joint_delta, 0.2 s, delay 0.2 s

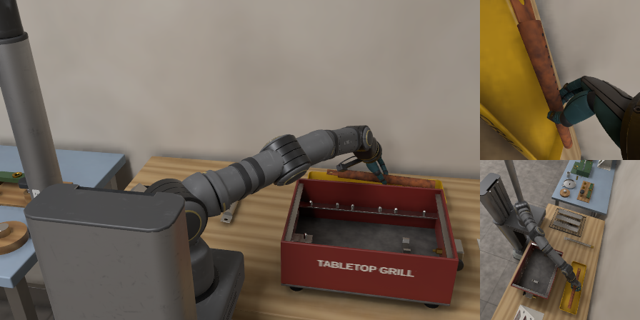R joints 47 80 40 36 -56 28 -24, 631 -397 888, 0 -50 -87, 100 1 0, 18, tips 13 23 104, 21 53 105, 5 55 105. Torso joints 584. Base. Camera -661 -321 1621, 85 22 -47, 23 -97 -4

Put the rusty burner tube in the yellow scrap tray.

R491458426584456436607485t501518494i499493498m499489495 B500500500
